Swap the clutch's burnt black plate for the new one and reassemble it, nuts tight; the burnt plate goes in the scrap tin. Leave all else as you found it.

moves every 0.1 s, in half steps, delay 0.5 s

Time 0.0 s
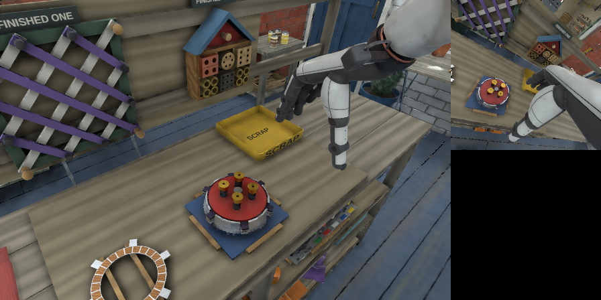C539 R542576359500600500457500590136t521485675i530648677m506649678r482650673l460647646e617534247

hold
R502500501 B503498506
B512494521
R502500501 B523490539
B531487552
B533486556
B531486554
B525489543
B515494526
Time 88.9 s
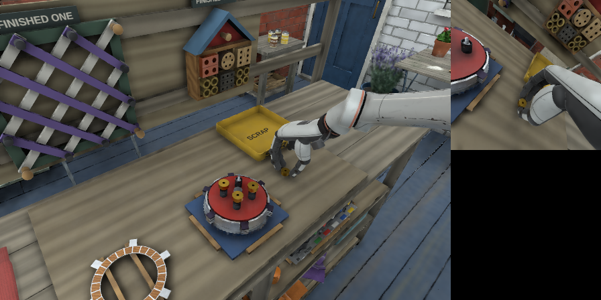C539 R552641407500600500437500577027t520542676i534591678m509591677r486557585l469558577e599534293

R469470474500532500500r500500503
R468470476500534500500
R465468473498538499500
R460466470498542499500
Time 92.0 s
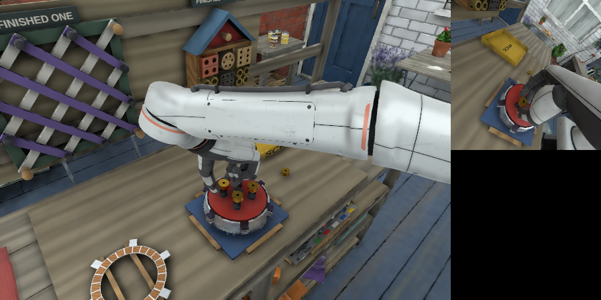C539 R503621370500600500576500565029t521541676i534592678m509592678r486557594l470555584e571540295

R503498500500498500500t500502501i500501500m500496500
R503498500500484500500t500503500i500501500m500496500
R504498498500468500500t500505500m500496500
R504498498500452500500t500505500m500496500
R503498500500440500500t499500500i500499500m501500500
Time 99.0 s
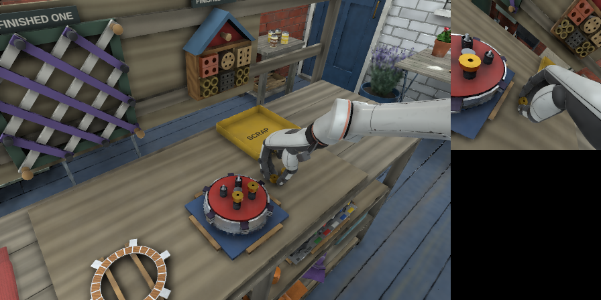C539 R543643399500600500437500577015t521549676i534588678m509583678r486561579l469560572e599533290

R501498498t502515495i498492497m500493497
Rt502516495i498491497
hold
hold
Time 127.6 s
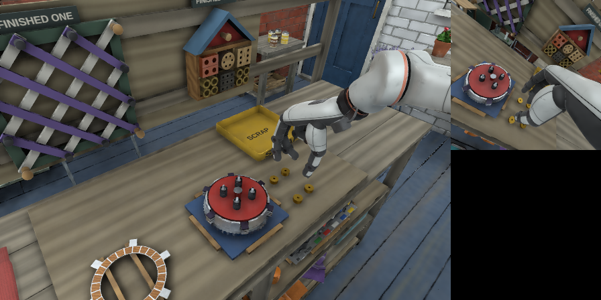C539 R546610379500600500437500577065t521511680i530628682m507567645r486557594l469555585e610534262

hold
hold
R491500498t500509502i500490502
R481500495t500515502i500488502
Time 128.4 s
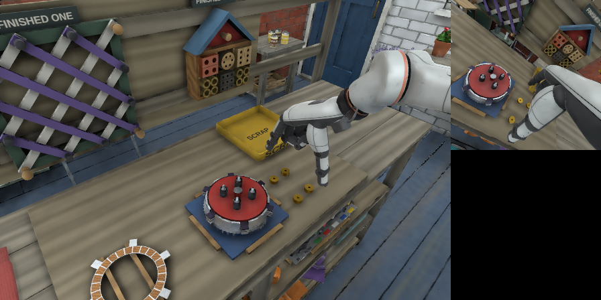C539 R546610379500600500437500577099t521485675i522648676m509562605r486557594l469555585e610534262

R453502487t500511500i500489500
R453500487t500510500i500489500
R452500489t500508499i500489497
R454502490t500509494i500488489
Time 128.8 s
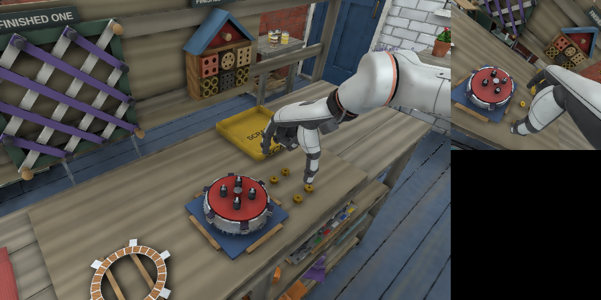C539 R538610377500600500437500577073t522503677i522632678m509562605r486557594l469555585e611534264

R455502489t500509488i501488481
R455504489t501508485i502489483
R458508488t500503491i502490490
R464514491t501505490i501497497
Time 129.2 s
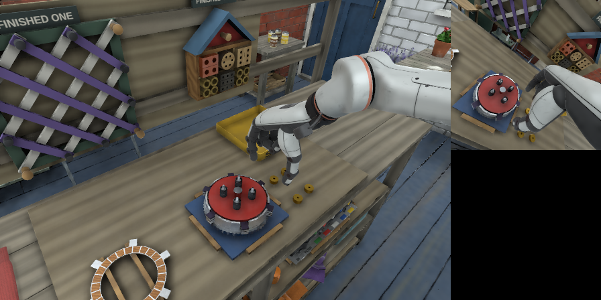C539 R529611375500600500437500577054t522515677i522619678m509562605r486557594l469555585e610533267

R474518494t501506493i500497499
R487522497i500497500
R497520497i500497500
R501514498t500502499
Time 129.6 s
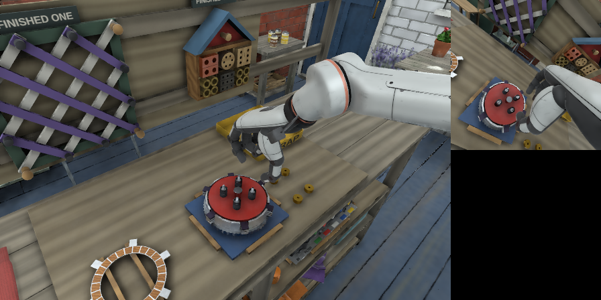C539 R517612372500600500436500577032t523528663i523600658m509562605r486557594l469555585e608533273

R503506500
R502502501
Rt501504499i501496498m500500499r500500499l501500499
Rt501503500i500499500m500501500r500500501l501500500
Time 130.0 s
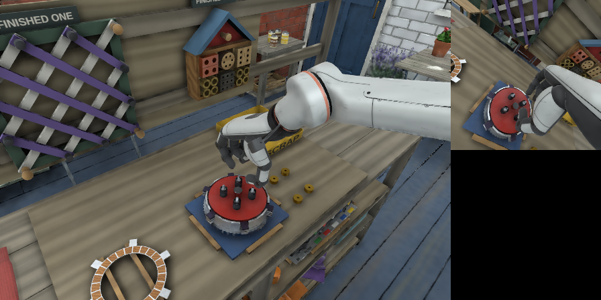C539 R512616371500600500436500577023t523534655i524595657m509561605r486557594l469555585e606532275

Ri500498500r500499500
Rt500501501i499502501m500500501r500500501
R501500498i500501500
R503510500
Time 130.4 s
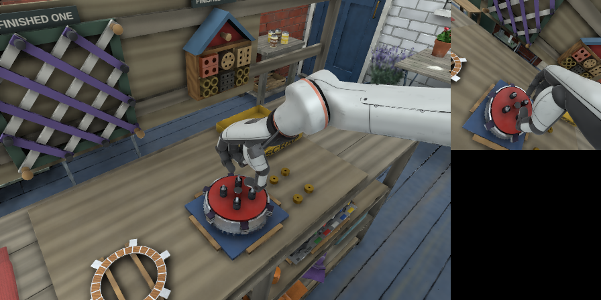C539 R512618371500600500436500577022t523535654i524595657m509561605r486557594l469555585e606532275

R502522501
R502534501
R502542501
R503540500
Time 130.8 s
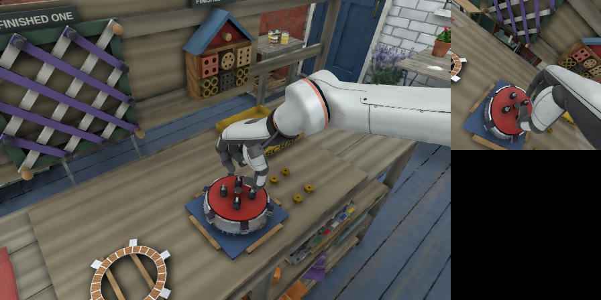C539 R512618371500600500436500577018t524538655i524594657m509562605r486557594l470555585e606532275

R503536500
R500526500
R500516500
R501508498
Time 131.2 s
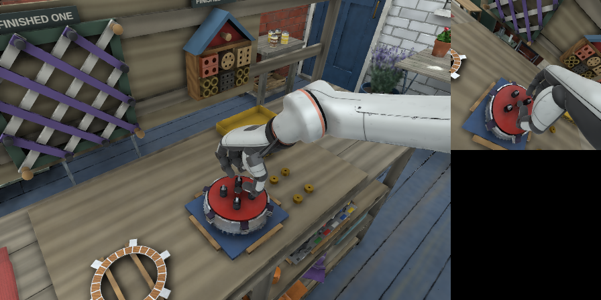C539 R512624371500600500436500577018t524538655i524594657m509562605r486557594l470555585e605532276

hold
hold
Rt500505500i500495500
hold
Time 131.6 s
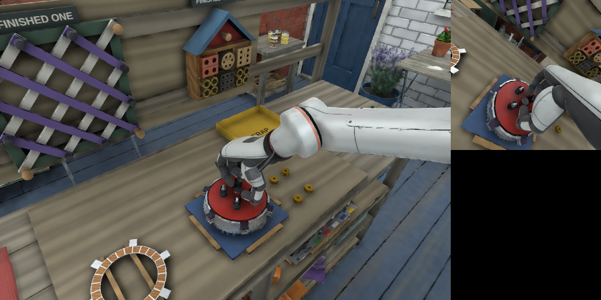C539 R512631371500600500436500577018t524538655i524594657m509562605r486557594l470555585e604532278

Ri500495500
Rt500502500i500495500
Rt500497500i501495500
Ri501495500
Ri501494500
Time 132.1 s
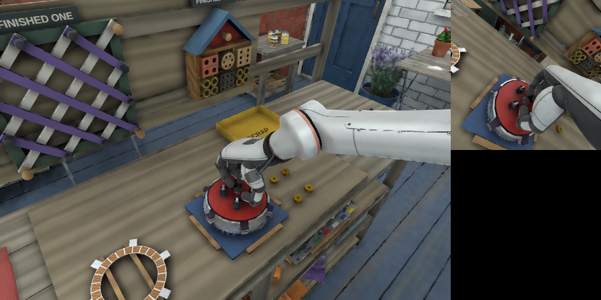C539 R512631371500600500436500577015t524541655i524592657m509561605r486557594l470555585e603532278

Ri500495500
Ri500494500
Rt500505499i500498498r500500499
Rt501509497i501495496m500500496r500500496l500501497
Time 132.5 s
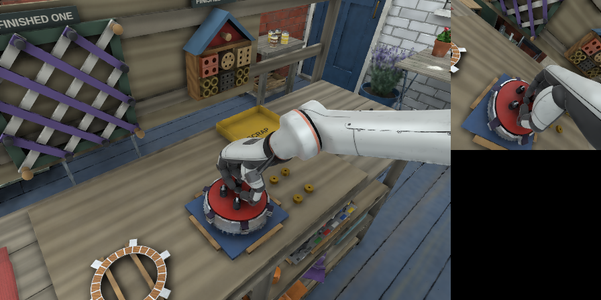C539 R512631371500600500436500577010t524543655i525587657m509561605r486557594l470555585e603532278

Rt502512496i502492495m500500495r500500496l501500496
Rt502511496i502491495r500500496l501501496
Rt501511497i502490496m500500495r500500496l501501496
Rt501509497i501492496r500500496
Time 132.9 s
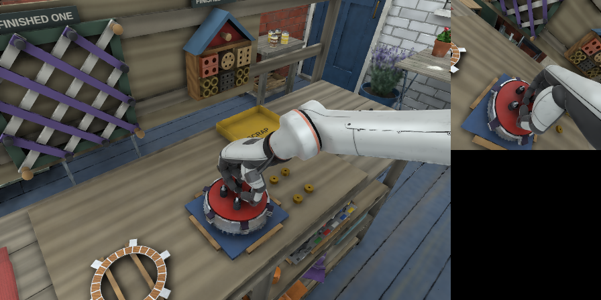C539 R512631371500600500436500577011t524540655i525582658m509561605r486557594l470555585e603532278

Rt500506498i500495498m500500496r500501496l500501497
Rt500505498i500496498m500500496r500501496l500501497
Rm500500496r499501496l500501497
Rm500500496r499501496l500501497
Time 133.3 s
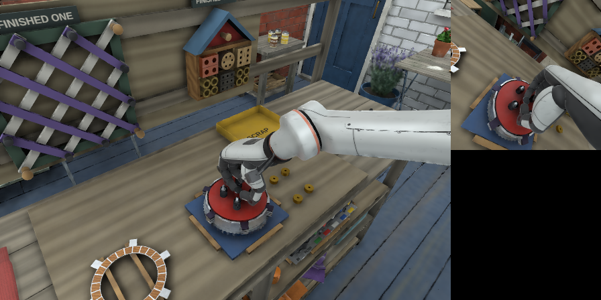C539 R512632371500600500436500577006t525544654i526581656m509561600r486557589l470556580e603532278

Rm500501496r499501497l500501497
hold
Rm500502498r500502498
hold
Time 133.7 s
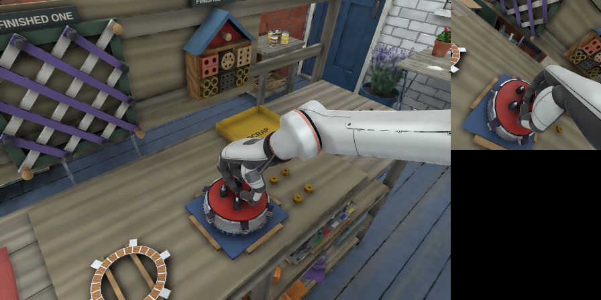C539 R512631371500600500436500577006t524544654i526582656m509562594r486558584l470558576e603532278

hold
hold
hold
hold
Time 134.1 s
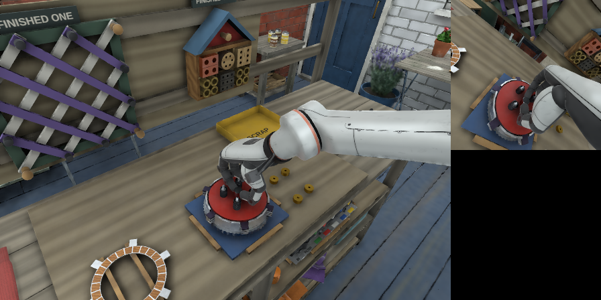C539 R512631371500600500436500577007t524544654i526582656m509563590r486559581l469559573e603532278

R502498501
R503496500
R503494500
R501492498
R501486498t501506498i501494497r499501499
R501478498t501507498i501493497
R502468501t501508497i501492496
R500456500t501509497i502491496
R497448503t501510496i502490495
R491444508t501511496
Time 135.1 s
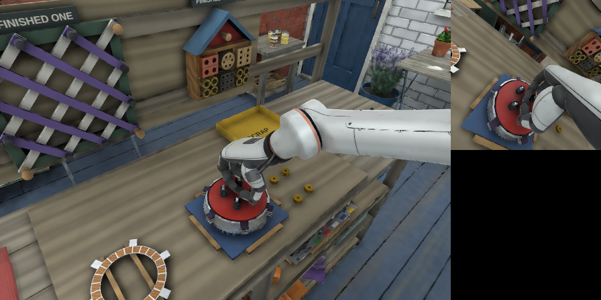C539 R512631371500600500436500577008t524544655i526582657m509564589r486560580l469559573e604532278

R474456522t501512496i502488495
R455472538
R442488548
R438496553
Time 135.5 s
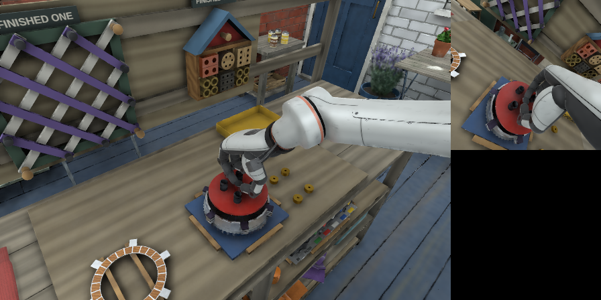C539 R512622372500600500436500577007t524544655i526582657m509564589r485561580l469559572e605532276

R437500554
R435502553
R435504553
R437504551
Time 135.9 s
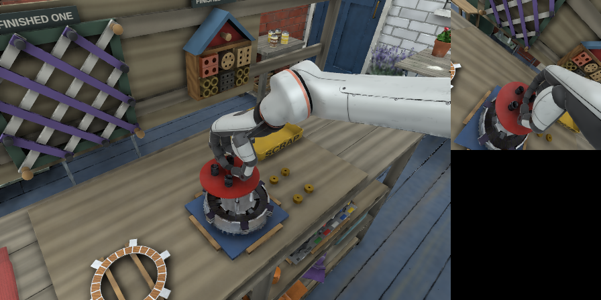C539 R503616379500600499436501577006t524545655i526581658m509564589r485561580l469559572e598533283

R441512550
R445522545
R458540535
R470554527
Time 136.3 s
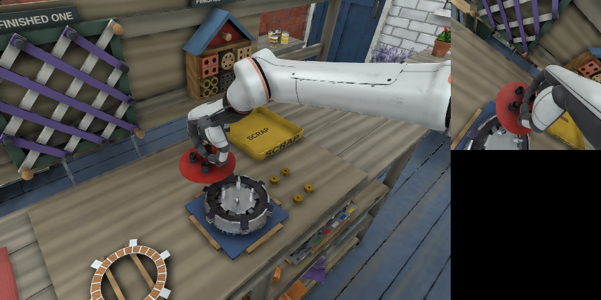C539 R489617391501600499436501577006t524545655i526581658m509564589r485561580l469559572e585536297

R480560517
R487558513
R492550506
R496544505
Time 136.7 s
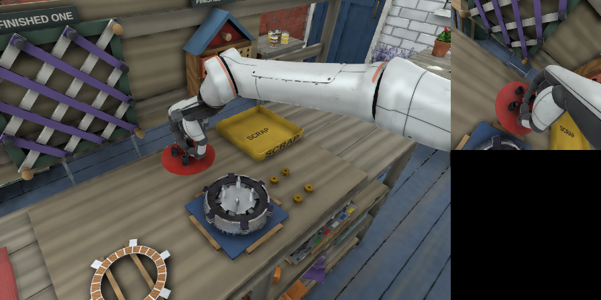C539 R477623401501600499436502577006t524545655i526581658m509564589r485561580l469559572e574543307

R499534502
R502528501
R503516500
R503512500
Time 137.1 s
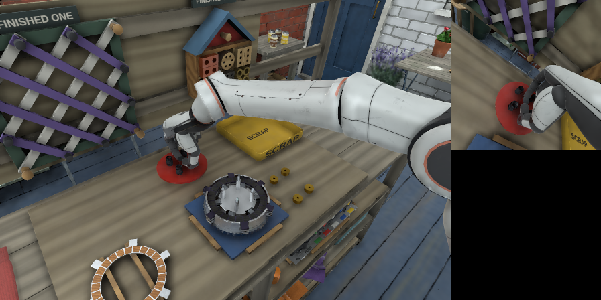C539 R473636404501600499436501577006t524545655i526581658m509564589r485561580l469559572e569546312

R501504498
hold
hold
R503496500
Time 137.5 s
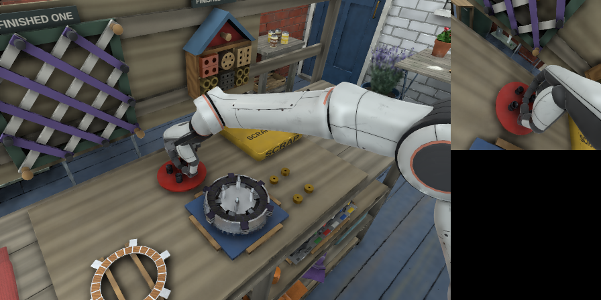C539 R472643405500600500436500577006t524545655i526581658m509564589r485561580l469559572e568547313

hold
hold
hold
R501500498
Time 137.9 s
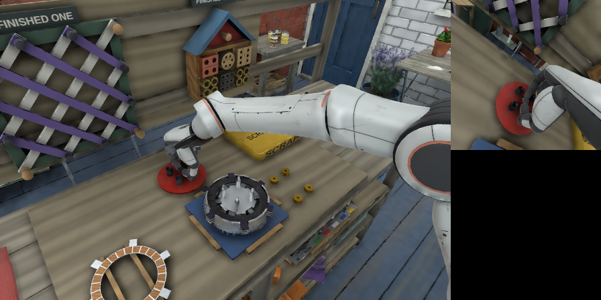C539 R472644404500600500436500577006t524545655i526581658m509564589r485561580l469559572e567548313

R501504498
R503506500
R503496500
hold
hold
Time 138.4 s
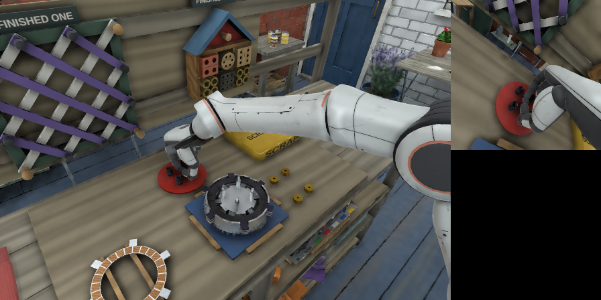C539 R472645405500600500436500577006t524545655i526581658m509564589r485561580l469559572e567548313

hold
hold
hold
Rt502512495i502490494
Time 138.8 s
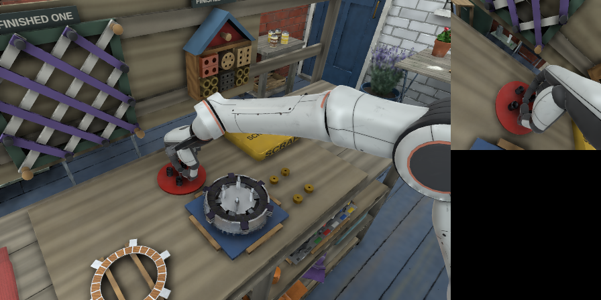C539 R472645405500600500436500577009t524543656i526582658m509564589r485561580l468559573e567548313

R503498500t501506498i501495498
Rt500499500i500499500l500500501
Ri500501500l500500501
Rt500498500i500502500l501500500
Ri500502499l501500500
Rt500497500i500503500
Rt500492499i499511499m500499506r500499502l500500503
R501498498t499489501i498515499m500498510r501497509l501497507
Rt499490503i498514499m500498511r500498506l501498504
Rt500496500m500500508l501498507
Rt500501498m500500506r500498505l501499506
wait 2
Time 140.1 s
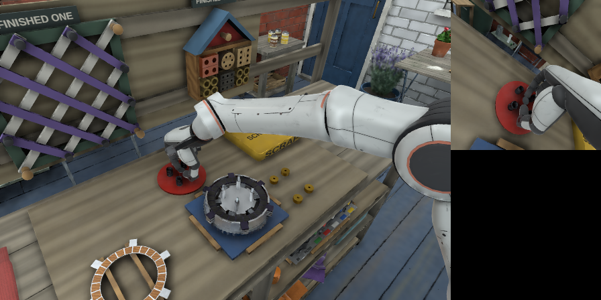C539 R472645405500600500436500577015t524539655i525587658m509563591r485560580l469559573e567548313

R503496500i500499500m500500501r500500503
Rr500501502
R501494498r500501502
R501488498
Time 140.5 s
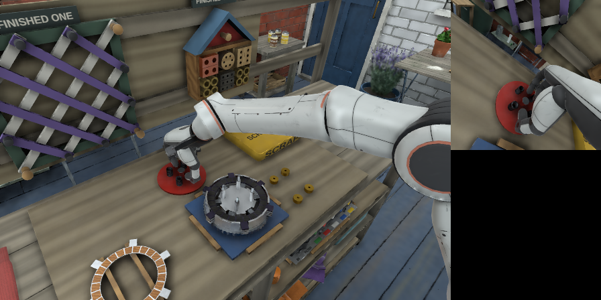C539 R472645404500600500436500577029t523531656i523601657m509562603r486558588l469556582e567548313

R501476498
R503460500500502500500
R504446498
R512436495500510500500
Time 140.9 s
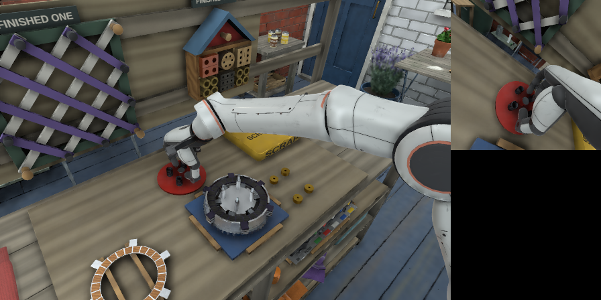C539 R472645405500600500436500577027t523532655i523601657m509562605r486556593l470556584e567548313

R525430492500522500500
R538440485500536500500
R552460478500548497500
R563476474500556497500
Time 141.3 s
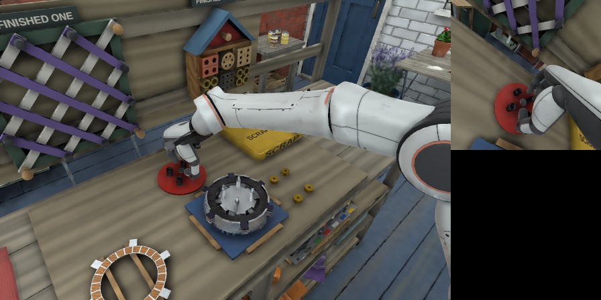C539 R472640404500600500437500578027t523532655i523600657m509562605r486557593l470556584e568547312

R567484472500558497500
R569488474498560496500
R567490472498560496500
R567492472498560496500
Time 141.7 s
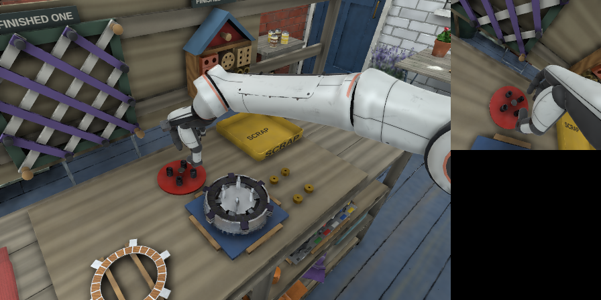C539 R478626402499600500454500589027t523532655i523600657m509562605r486557593l470556584e574542305

R570492472497560497500
R570492472497558497500
R567492472497558497500
R564492473497556497500
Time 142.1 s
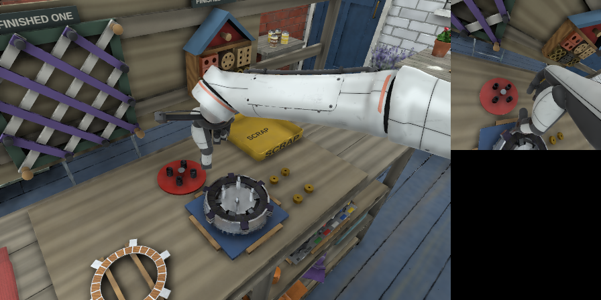C539 R492623396499600499497501600027t523532655i523600657m509562605r486557593l470556584e578538298

R564492473495554496500
R563492474497548495500
R558496478498538496500
R549502481497526497500
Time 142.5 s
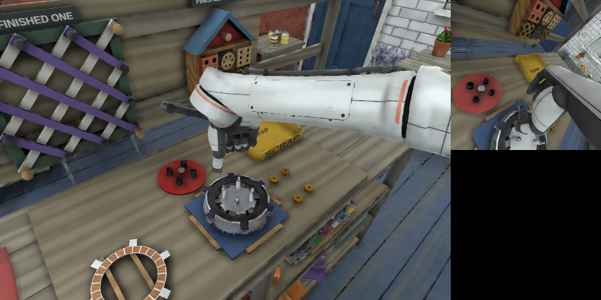C539 R507621390497600499540502592027t523532655i523600657m509562605r486557593l470556584e580537296

R541508485497514497500
R526510490
R515512494
R507510498
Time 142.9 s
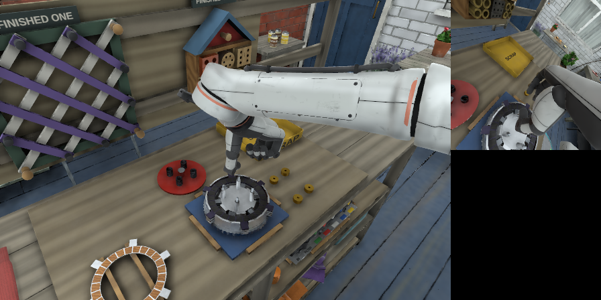C539 R520619385497600499571503570027t523532655i523600657m509562605r486557593l470556584e582537295

hold
R501502498500502500500
hold
hold
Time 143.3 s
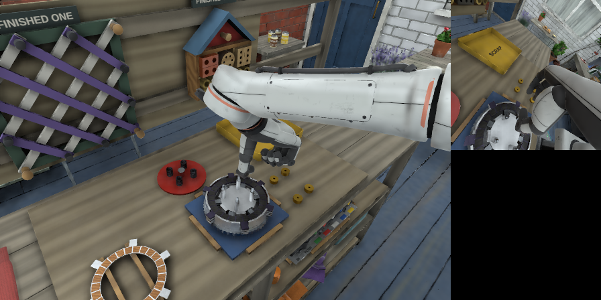C539 R527621382497600498577503564027t523532655i523600657m509562605r486557593l470556584e584536293

hold
R503508500
R503520500
R501534498
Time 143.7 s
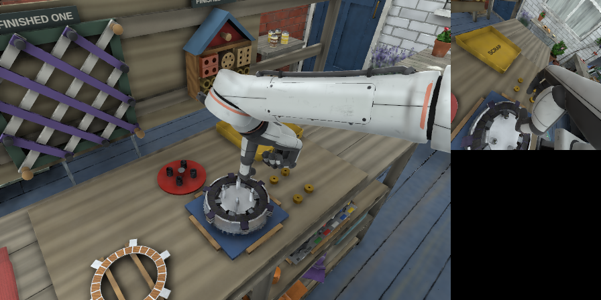C539 R527622382498600498578503563027t523532655i523600657m509562605r486557593l470556584e584536294

R501542498
R501540498
R503534500
R503524500
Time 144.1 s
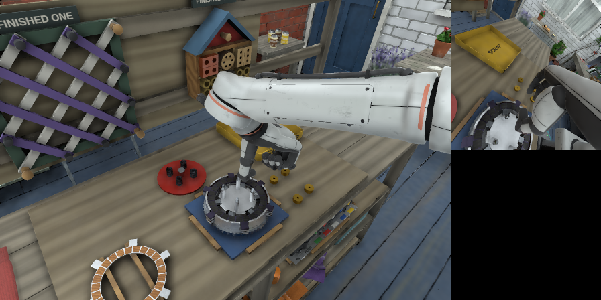C539 R527624382498600498578503563027t523532655i523600657m509562605r486557593l470556584e583536294

R503516500
hold
R501500498
R501498498
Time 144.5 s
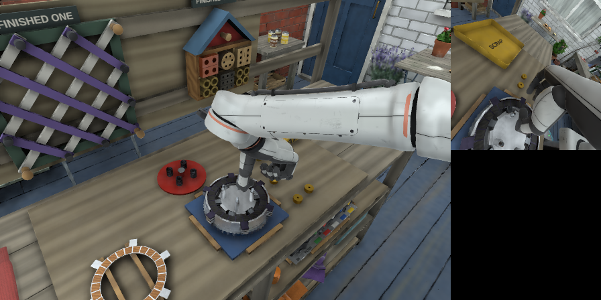C539 R527633382498600498578503563027t523532655i523600657m509562605r486557593l470556584e582537295

hold
hold
R503502500
R503506500
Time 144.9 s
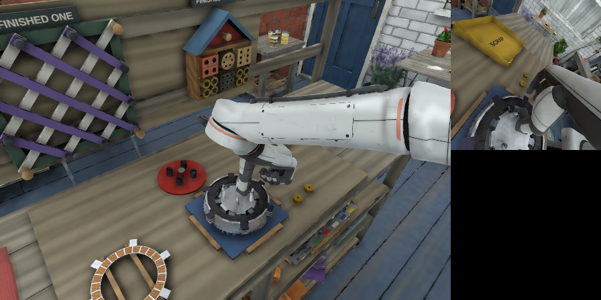C539 R527636382498600498578503563027t523532655i523600657m509562605r486557593l470556584e581537296

R501508498
R500508500
R503498500
Rt501499501
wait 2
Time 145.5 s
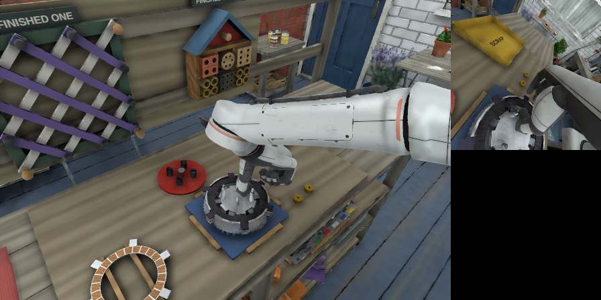C539 R527636382498600498578503563027t523532655i523600657m509562605r486557593l470556584e581537296

hold
hold
Rt500505500i500497500
Rt501507500i501495500
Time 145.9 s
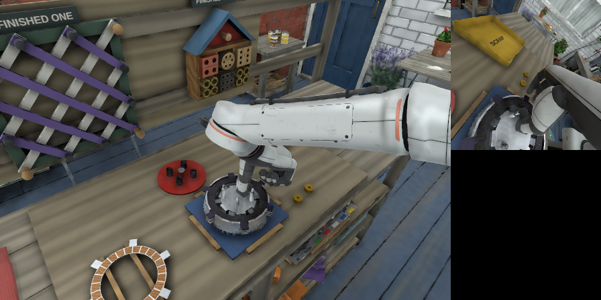C539 R527637382498600498578503563027t523532655i523600657m509562605r486557593l470556584e581537296

Ri501495500
Ri501495500
Rt500502500i500495500
Ri500495500
Rt500502500i500495500
Rt500499499i500498499
Rt500504498i501494497m500500497r500501497l500500498
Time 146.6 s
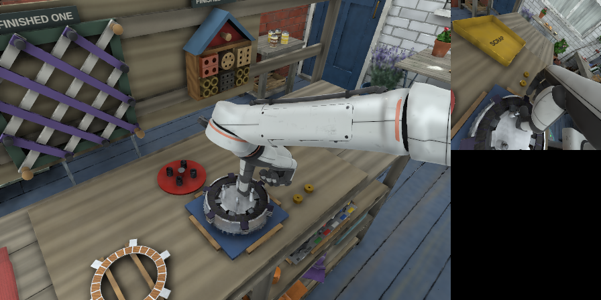C539 R527637382498600498578503563018t524539655i524595657m509562605r486557593l470556584e581537296

Rt501509496i502491495m500499495r500500496l501500496
Rt501511496i502490495r500500496l501501496
Rt501513496i502488496m500500495r500500496l501501496
Rm500500495r500500496l501501497
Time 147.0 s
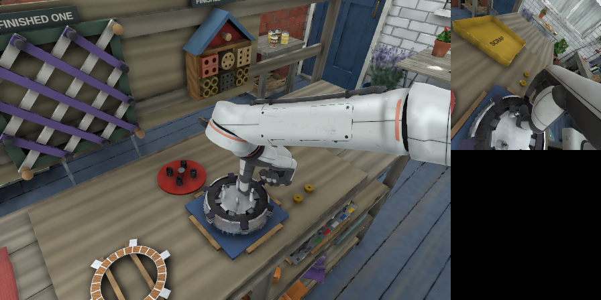C539 R527637382498600498578503563016t524539654i525591657m509562605r486557593l470556584e581537296

Rr500501496l501501497
Ri502488495m500500496r500501496l500501497
R501498498m500500496r500501496l500501497
R501492498
R500484500m500501497r499501497l500501497
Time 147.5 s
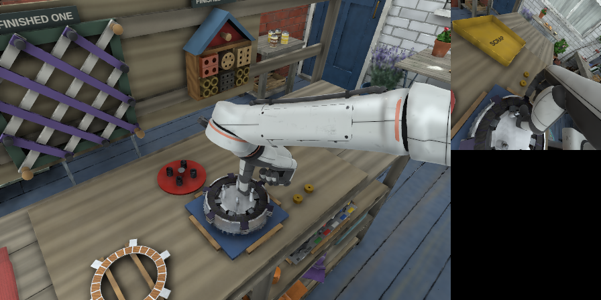C539 R527637382498600498578503563015t524540654i525590656m509561599r486557588l470557579e581537296

R500472500
R501464498i502489495m500502498r499502498
R503452500
R503444503m500502498r500502499
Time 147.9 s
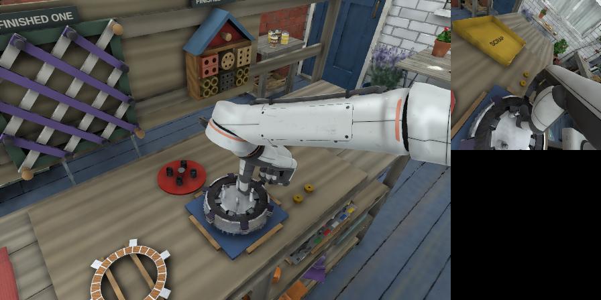C539 R527636382498600498578503563015t524540655i525590657m509561593r486558583l470558575e581537296

R502436510500498500500
R505438522500496500500
R508454550500492500500
R511474577500486500500
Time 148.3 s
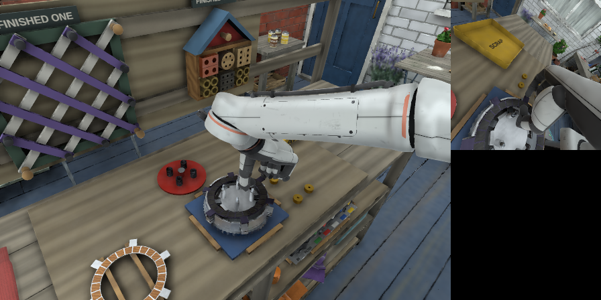C539 R527630382498600498578503563015t525539656i525589656m509563590r486559580l469559573e583536295

R513490594499478502500
R514498602500474500500
R514500605502472501500
R512502604503470503500t501514494i501491497
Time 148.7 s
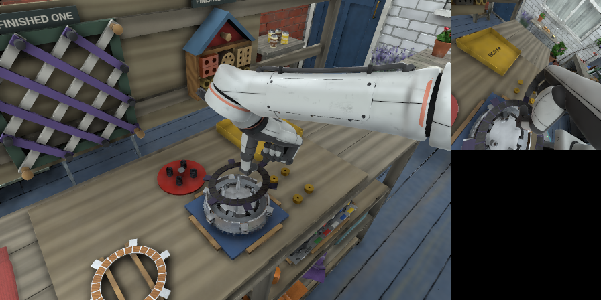C539 R527618384498600499577503564016t524539656i525589656m509564589r486561580l469559573e584536294

R515500604503470503500
R515502604503470503500
R514502605503470503500
R514502602504472501500
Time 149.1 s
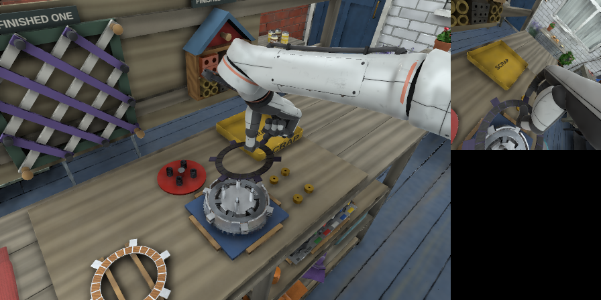C539 R530615406499600496565503576016t524539656i525589656m509564589r486561580l469559573e581539304

R514506602504472501500
R511512603505470504500
R512520601505470504500
R512528595503472503500
